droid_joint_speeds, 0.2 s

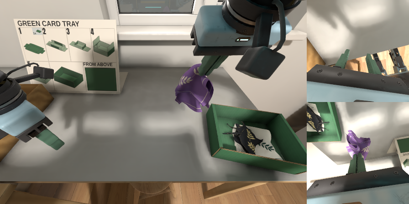R joints 151 34 -78 116 94 -100 -99, 481 -120 1009, 44 1 -90, -2 100 0, 2. L joints 140 63 -81 134 109 -100 44, 377 252 883, -1 -1 -100, -50 -87 2, 50. Torso joints 246. Base. Head 0 46. Camera 243 0 1147, 70 0 -72, 0 -100 0

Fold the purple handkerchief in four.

[-0.04, -0.17, -0.05, 0.10, -0.38, 0.15, 0.12, 0.97, 0.00, 0.00, 0.00, 0.00, 0.00, 0.00, 0.00, 0.54, 0.000, 0.000, 0.000, 0.00, 0.00, 0.00]
